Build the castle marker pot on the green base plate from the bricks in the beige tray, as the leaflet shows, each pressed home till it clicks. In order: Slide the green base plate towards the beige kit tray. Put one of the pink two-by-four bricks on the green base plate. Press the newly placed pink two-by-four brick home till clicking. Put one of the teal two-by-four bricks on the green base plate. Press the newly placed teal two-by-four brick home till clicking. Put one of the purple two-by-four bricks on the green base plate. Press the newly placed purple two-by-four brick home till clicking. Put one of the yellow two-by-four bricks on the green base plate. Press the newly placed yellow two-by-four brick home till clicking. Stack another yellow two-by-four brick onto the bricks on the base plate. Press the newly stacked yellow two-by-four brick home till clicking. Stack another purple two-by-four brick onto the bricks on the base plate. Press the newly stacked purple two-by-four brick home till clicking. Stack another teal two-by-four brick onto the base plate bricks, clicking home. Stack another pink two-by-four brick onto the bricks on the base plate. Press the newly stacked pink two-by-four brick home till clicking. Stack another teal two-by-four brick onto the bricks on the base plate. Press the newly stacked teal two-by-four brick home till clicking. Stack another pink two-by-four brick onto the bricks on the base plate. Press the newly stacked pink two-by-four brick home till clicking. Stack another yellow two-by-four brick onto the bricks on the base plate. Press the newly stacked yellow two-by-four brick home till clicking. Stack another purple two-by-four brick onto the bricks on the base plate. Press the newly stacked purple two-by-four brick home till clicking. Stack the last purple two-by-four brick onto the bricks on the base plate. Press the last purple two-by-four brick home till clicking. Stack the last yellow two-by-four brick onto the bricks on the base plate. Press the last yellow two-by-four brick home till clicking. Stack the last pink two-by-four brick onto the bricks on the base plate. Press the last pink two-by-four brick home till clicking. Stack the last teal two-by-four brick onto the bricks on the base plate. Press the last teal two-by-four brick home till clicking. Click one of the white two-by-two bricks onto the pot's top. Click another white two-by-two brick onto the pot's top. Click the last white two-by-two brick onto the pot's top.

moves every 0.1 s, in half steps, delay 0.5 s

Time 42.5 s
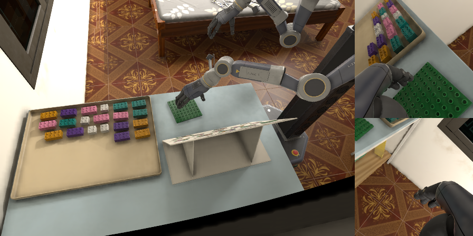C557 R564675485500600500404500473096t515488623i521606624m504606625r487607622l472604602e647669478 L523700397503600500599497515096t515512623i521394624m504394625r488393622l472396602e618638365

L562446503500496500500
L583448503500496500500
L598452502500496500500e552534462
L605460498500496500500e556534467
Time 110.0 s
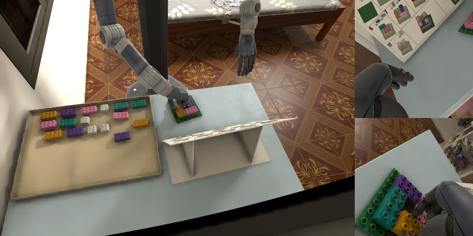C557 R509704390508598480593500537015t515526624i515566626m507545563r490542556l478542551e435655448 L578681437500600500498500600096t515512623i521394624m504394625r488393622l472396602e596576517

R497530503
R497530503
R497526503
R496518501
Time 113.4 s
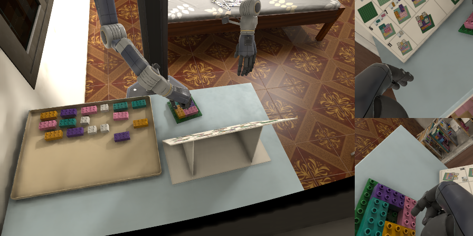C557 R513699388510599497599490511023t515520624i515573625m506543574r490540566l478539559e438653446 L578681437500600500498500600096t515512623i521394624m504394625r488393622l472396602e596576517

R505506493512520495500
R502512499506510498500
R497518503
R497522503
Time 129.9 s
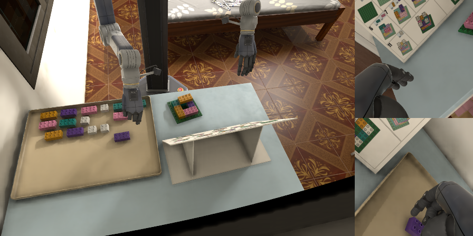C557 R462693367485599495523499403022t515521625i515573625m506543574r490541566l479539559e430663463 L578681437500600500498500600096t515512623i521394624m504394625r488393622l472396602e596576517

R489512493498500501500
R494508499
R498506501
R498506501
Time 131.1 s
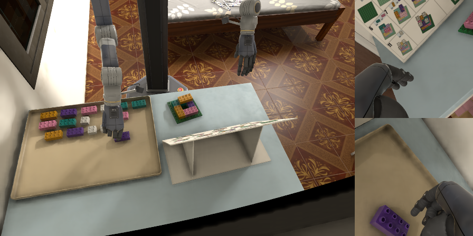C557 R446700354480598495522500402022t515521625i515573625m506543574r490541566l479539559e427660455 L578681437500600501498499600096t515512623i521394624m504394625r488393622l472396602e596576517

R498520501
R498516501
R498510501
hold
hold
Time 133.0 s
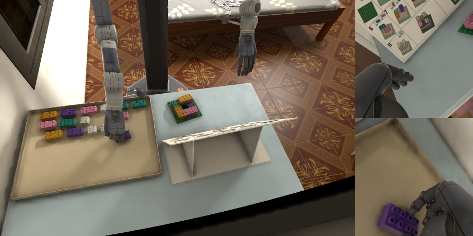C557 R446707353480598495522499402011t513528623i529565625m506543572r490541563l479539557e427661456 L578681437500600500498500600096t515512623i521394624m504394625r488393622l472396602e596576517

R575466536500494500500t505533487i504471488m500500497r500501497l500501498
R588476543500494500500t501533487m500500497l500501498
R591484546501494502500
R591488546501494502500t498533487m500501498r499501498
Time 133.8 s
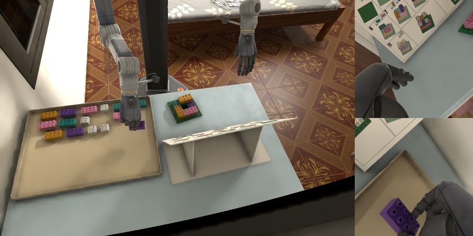C557 R464694362480598494526499403013t521526624i515566625m506543564r490541557l479541552e430661457 L578681437500600500498500600096t515512623i521394624m504394625r488393622l472396602e596576517

R591492546500494500500
R584492544500494500500t499532487i506470487m500501500r500501499l500501499
R573496538500492500500
R557500528500494497500
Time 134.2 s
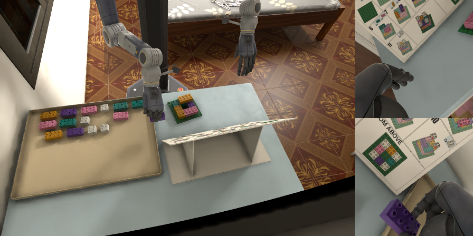C557 R485692371480598493530500405014t519526624i515566625m506544563r490542556l478541552e436660458 L578681437500600501498499600096t515512623i521394624m504394625r488393622l472396602e596576517

R538504520500496497500
R522508513
R508510506
R498506501
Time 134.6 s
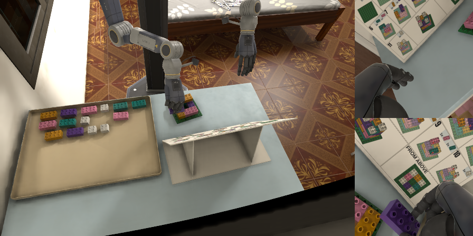C557 R505690380480598492535500406014t518527624i515566625m506545563r490542556l478542551e444657456 L578681437500600500498499600096t515512623i521394624m504394625r488393622l472396602e596576517

R496504501
R497504503
hold
R498500501
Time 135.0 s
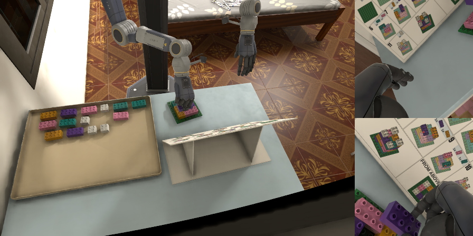C557 R513692384481598492537500407014t516527624i515567625m506545563r490543555l478542551e448656456 L578681437500600500498500600096t515512623i521394624m504394625r488393622l472396602e596576517

hold
hold
R498512501502496499500
R498524501504494499500
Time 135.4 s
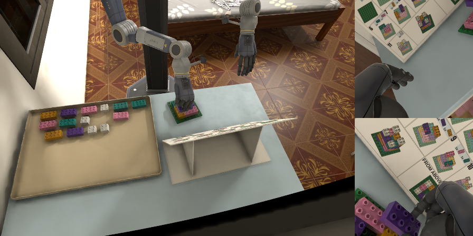C557 R513693384481598492537500407014t515527624i515567625m506545563r490543555l478542551e448656456 L578681437500600500498500600096t515512623i521394624m504394625r488393622l472396602e596576517

R496528501
R497526503
R497520503
R500512503
R498512501
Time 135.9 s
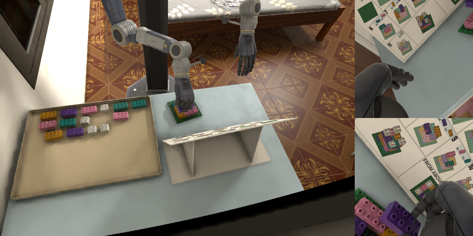C557 R513694384481598492539500408014t515527624i515567625m506545563r490543555l478542551e448656456 L578681437500600500498500600096t515512623i521394624m504394625r488393622l472396602e596576517

R498516501t501532488i506469487
R497524503
R497530503
R497528503t504532487
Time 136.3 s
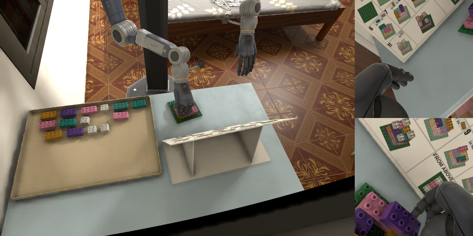C557 R513700384481598494540502408014t515527624i515567625m506545563r490543555l478542551e447656457 L578681437500600500498500600096t515512623i521394624m504394625r488393622l472396602e596576517

R497526503
R497520503
R497514503
R497508503
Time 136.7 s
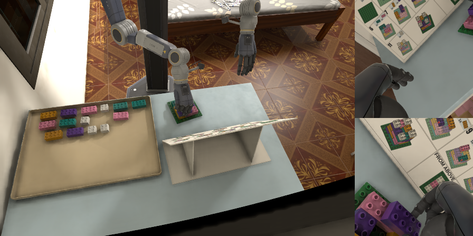C557 R513702384482598493540501408014t514526624i515566625m506545563r490543555l478542551e447656457 L578680437500600500498500600096t515512623i521394624m504394625r488393622l472396602e596576517

R498506504
R498506504
hold
hold
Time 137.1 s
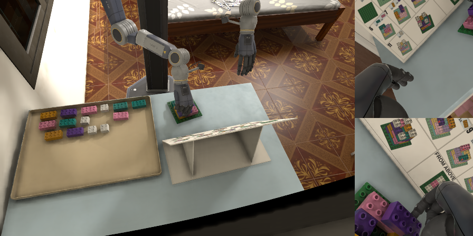C557 R513702384482598493539500408015t514526624i515566625m506545563r490543555l478542551e447656457 L578681437500600500498500600096t515512623i521394624m504394625r488393622l472396602e596576517

Rt502517495i503484495
Rt500499500i500499500
Rt500498500i500501500
Rt500497500i500502500
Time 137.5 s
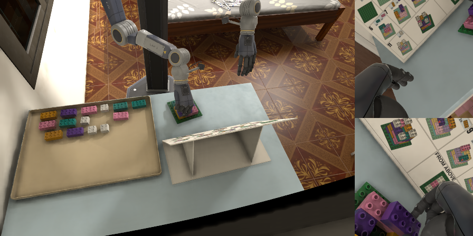C557 R513702384482598493540501408015t515526624i515566625m506545563r490543555l478542551e447656457 L578681437500600500498500600096t515512623i521394624m504394625r488393622l472396602e596576517

Rt500497500i500503500
Rt500497500i500503500
hold
Ri500501500m500499502r500499502l500499501
R498484501i500501500m500499505r500499504l500498504
R498458501m500500506r500498507l501497504
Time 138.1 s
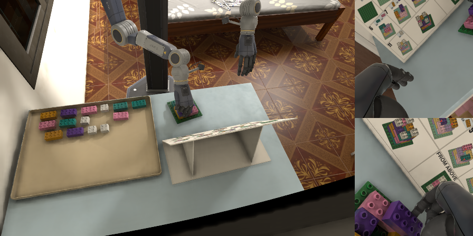C557 R513703384481598494540502408019t515523624i515569625m506545563r490543555l478542551e447656457 L578681437500600501498499600096t515512623i521394624m504394625r488393622l472396602e596576517

R500452497499500490500i500501500m500500506l501498505
R505470491501500476500m500500506
R507488486503500466500m500500502r500500502
R507496486502500462500m500500502r500500502l500500502
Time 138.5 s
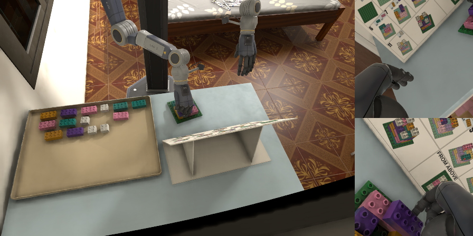C557 R513703384481598494540502408022t514521624i515571625m506545564r490542556l478542551e447657457 L578681437500600500498500600096t515512623i521394624m504394625r488393622l472396602e596576517

R507500486502500462500m500500502r500500502
R508504485502498462500m500500502r500500502
R507508489501500470500m500500502r500500502l501500502
R500514497t500500501
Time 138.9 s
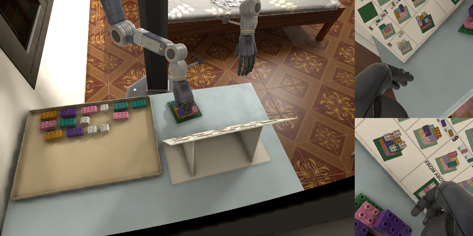C557 R514695383493600494540497408023t514521624i515572625m506544572r490541563l478539556e446657457 L578681437500600500498500600096t515512623i521394624m504394625r488393622l472396602e596576517

R498518501499500496500
R500524503
R498530504t501501500
R497544505
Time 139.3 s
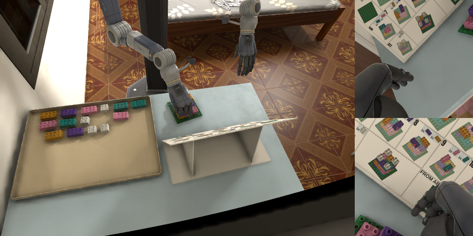C557 R517696379521598495538488408023t514520624i515573625m506544573r490541565l478539558e441660460 L578681437500600500498500600096t515512623i521394624m504394625r488393622l472396602e596576517

R497548503
hold
R497538503
R497526503
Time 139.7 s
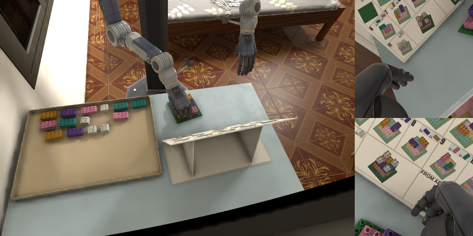C557 R518697379525597494537485408024t514520624i515573625m507544574r490541566l479539560e440661461 L578680437500600500498500600096t515512623i521394624m504394625r488393622l472396602e596576517

R497514503
R497504503
R497490503t500501501
R497476503
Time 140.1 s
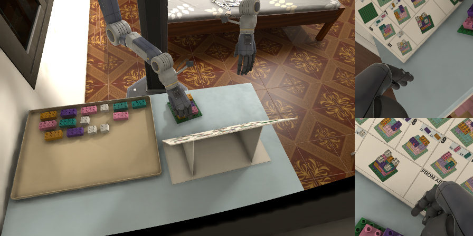C557 R518698379525597495538486408023t515521623i515573625m507544574r490541566l479539560e440660460 L578680438500600500498500600096t515512623i521394624m504394625r488393622l472396602e596576517

R489464512498504507500t500500501
R474464525500510521500t500499500
R462468532500516531500
R457474533500518537500
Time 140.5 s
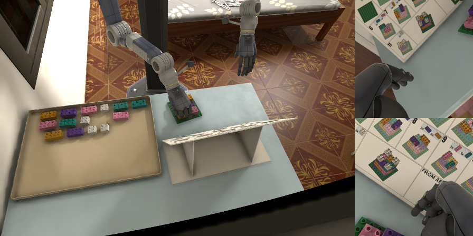C557 R518698379524597496538487408022t515521624i515573625m507544574r490541566l479539560e440660460 L578681437500600501498499600096t515512623i521394624m504394625r488393622l472396602e596576517

R468484527500514528500
R483492511499508514500
hold
R497498503501500502500
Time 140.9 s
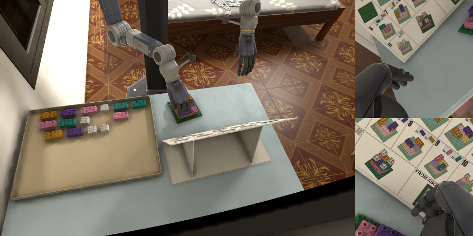C557 R514691382514599495534490406022t515521625i515573625m507544574r490541566l479539560e441661461 L578681437500600500498500600096t515512623i521394624m504394625r488393622l472396602e596576517

hold
R498498501
R491500502500500503500
R477500506499500506500
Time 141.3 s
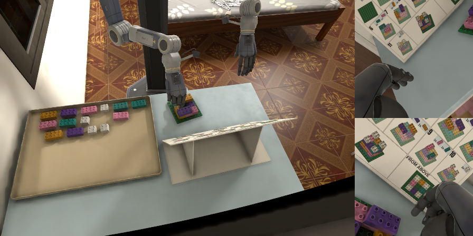C557 R508688386498600494527495404023t515520625i515573625m507544574r490541566l479539560e442660462 L578681437500600500498500600096t515512623i521394624m504394625r488393622l472396602e596576517

R458500515501502507500
R439500520499502508500
R423502523499502508500
R408506527499502508500
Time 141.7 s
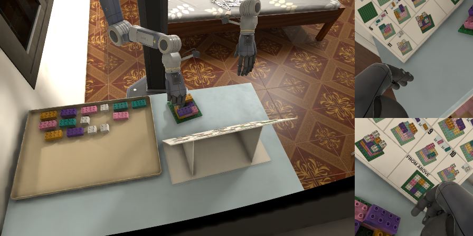C557 R508688386497600495527496404023t515520625i515573625m507544574r490541566l479539560e442660461 L578681437500600500498500600096t515512623i521394624m504394625r488393622l472396602e596576517

R402514527499502508500
R404520528502504509500
R412524526502504509500
R424528522499502508500
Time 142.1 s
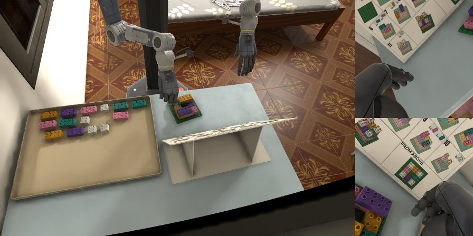C557 R497689389491599494526497404023t515520625i515573625m507544574r490541566l479539560e439663465 L578681437500600500498500600096t515512623i521394624m504394625r488393622l472396602e596576517

R443530516499502508500
R465528511501502507500
R482522507
R493514504
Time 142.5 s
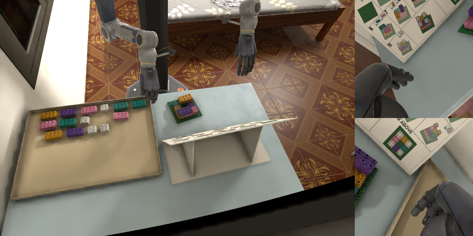C557 R477692395485599495524499403023t515520625i515573625m507544574r490541566l479539560e429667476 L578681437500600500498500600096t515512623i521394624m504394625r488393622l472396602e596576517

R497508500
R498506501
hold
R498502501
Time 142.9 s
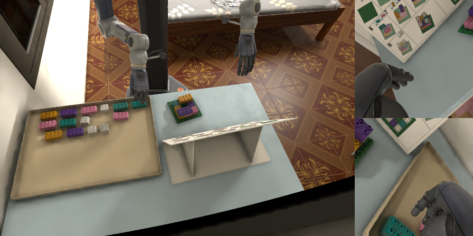C557 R466698398480598495523500403023t515520625i515573625m507544574r490541566l479539560e423669485 L578681437500600500498500600096t515512623i521394624m504394625r488393622l472396602e596576517

hold
R498500501
hold
hold
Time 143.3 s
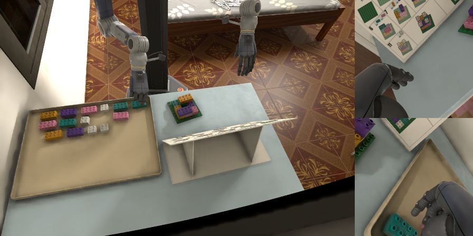C557 R466700398480598495523500403023t515520625i515573625m507544574r490541566l479539560e423669486 L578681437500600501498499600096t515512623i521394624m504394625r488393622l472396602e596576517

R498510501
R498522501
R498526501
R497522503
R497516503
R498510501
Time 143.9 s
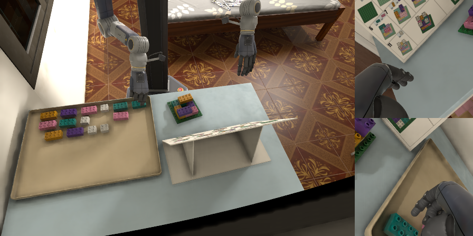C557 R466700398480598495523500403023t515520625i515573625m507544574r490541566l479539560e423669486 L578681437500600500498500600096t515512623i521394624m504394625r488393622l472396602e596576517

hold
hold
hold
Rt500506500i500496501
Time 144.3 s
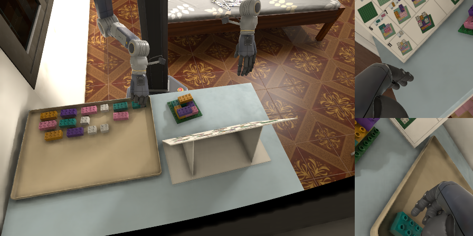C557 R466706398480598496523500403023t515520625i515573625m507544574r490541566l479539560e422669487 L578681437500600500498500600096t515512623i521394624m504394625r488393622l472396602e596576517

hold
Rt500506500i500495500
Rt500505500i501493500
Rt500507498i501491498
Rt501519494i503479494m500500497r500500497l500500498
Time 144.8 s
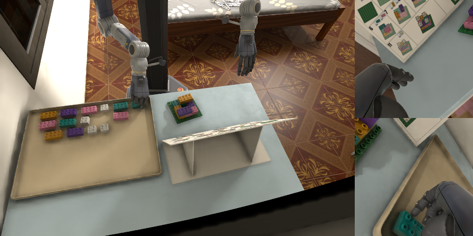C557 R466707398480598495523500403023t515521625i515573625m507544574r490541566l479539560e422669487 L578681437500600500498500600096t515512623i521394624m504394625r488393622l472396602e596576517

Rt503531488i505469487
Rt504534486i506467485m500500497r500500497l501500497
R498496501t504534486i506467485m500500497r500500497l501501497
R498490501m500500497r500500497
R498484501t504533487i506467486m500500497r500500497l500500498
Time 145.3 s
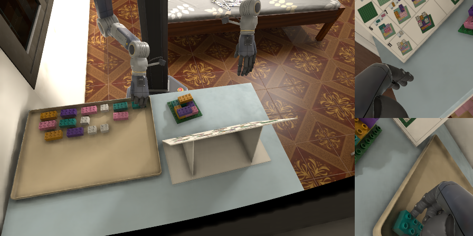C557 R466707398480598495523500403016t515526625i515568626m507544574r490541566l479539560e422669487 L578681437500600500498500600096t515512623i521394624m504394625r488393622l472396602e596576517

R498478501m500500497r500500497l500500498
R501472502500496500500
R505468503500486500500t504534486m500500497r500501497l500501498
R515470503500474500500
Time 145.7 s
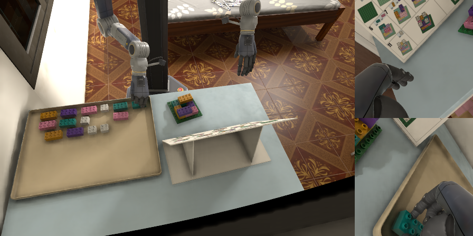C557 R466707398480598495523500403014t515527624i515567625m507544571r490541563l479539557e422669487 L578681437500600500498500600096t515512623i521394624m504394625r488393622l472396602e596576517

R527474501500466500500m500500497r500501498l500501498
R540478501500464500500
R545482501500464500500
R549486503499462498500m500501499r499501499l500501499
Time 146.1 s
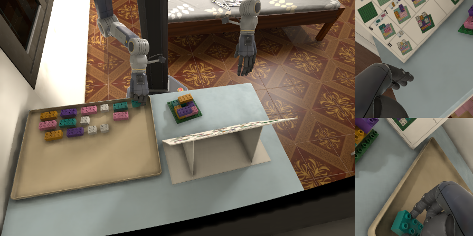C557 R466702398480598495524500403014t515527624i516567626m507544567r490540559l479540554e423669487 L578681437500600500498500600096t515512623i521394624m504394625r488393622l472396602e596576517

R551488502499462498500
R551490502500464500500
R551490502500464500500
R550492500502462499500
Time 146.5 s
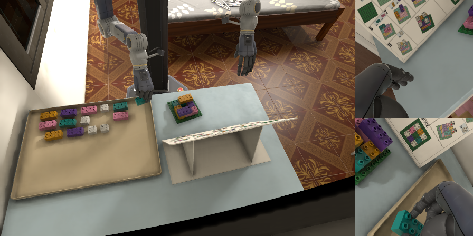C557 R471697398481598491543500410014t515527624i516567626m507544564r490541557l478541552e423669485 L578681437500600500498500600096t515512623i521394624m504394625r488393622l472396602e596576517

R550492500500462497500
R550492500499464498500
R551492502500464500500
R551492502502462499500
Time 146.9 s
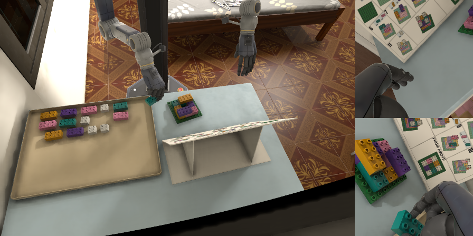C557 R484694398484598485569500427014t515527624i516567626m507545563r490542556l478542551e426668479 L578681437500600500498500600096t515512623i521394624m504394625r488393622l472396602e596576517

R551492502500462497500
R550492500499464498500
R550492500499464498500
R548494501500462500500
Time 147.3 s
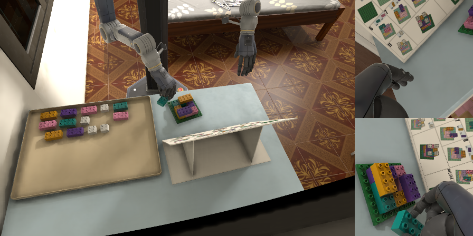C557 R495693397489598482586500450014t515527624i516567626m507545563r489542556l478542551e429666472 L578681437500600500498500600096t515512623i521394624m504394625r488393622l472396602e596576517

R544496502500462500500
R540496501502464499500
R534498500500464497500t505534486r500501499
R528498500499462498500
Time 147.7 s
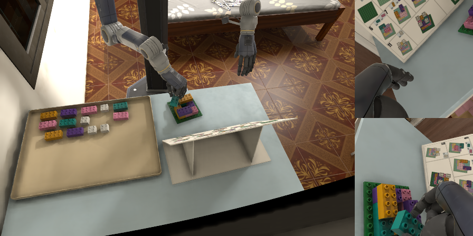C557 R507691397495598480597500476014t515527624i516567626m507545563r489542556l478542551e433663464 L578681437500600500498500600096t515512623i521394624m504394625r488393622l472396602e596576517

R521500500500462500500
R517502502502468499500
R511504501500476497500
R504506502499484498500
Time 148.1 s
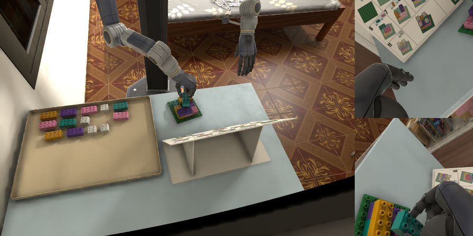C557 R518691396500598479600501504014t515527624i516567626m507545563r489542556l478542551e438658455 L578681437500600500498500600096t515512623i521394624m504394625r488393622l472396602e596576517

R500506503
R500506503
R498506501
hold
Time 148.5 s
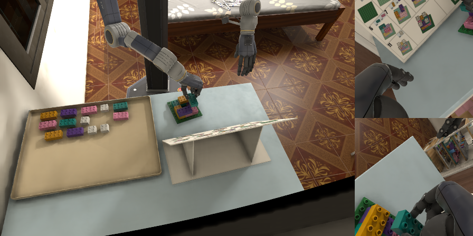C557 R524691396506598480595500531014t516527624i516567626m507545563r490543556l478542551e442652448 L578681437500600500498500600096t515512623i521394624m504394625r488393622l472396602e596576517

R497502503
hold
hold
R498498501
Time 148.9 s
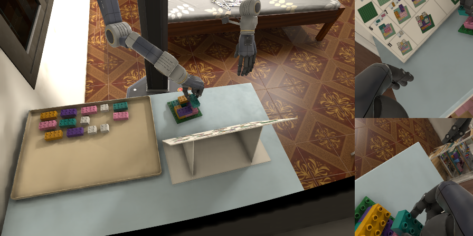C557 R525693396508598480593500538014t516527624i516567626m507545563r490543556l478542551e443651446 L578681437500600500498500600096t515512623i521394624m504394625r488393622l472396602e596576517

hold
hold
R498506501500498500500
R497512500499496498500
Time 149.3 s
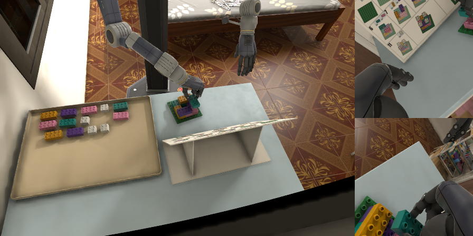C557 R525693396508598480593500538014t516527624i516567626m507545563r490543556l478542551e443651447 L578681437500600500498500600096t515512623i521394624m504394625r488393622l472396602e596576517

R497516500
R496516501
R495516504
R494514505
R495510504
R498508501
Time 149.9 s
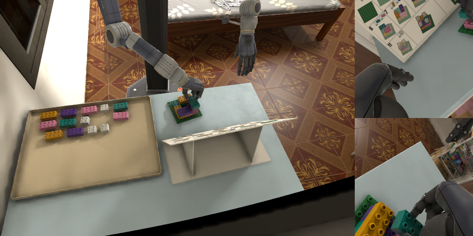C557 R525695396509598480592499539014t516527624i516567626m507545563r490543556l478542551e444651446 L578681437500600500498500600096t515512623i521394624m504394625r488393622l472396602e596576517

R498506501
R498506501
R497510503
R497514503
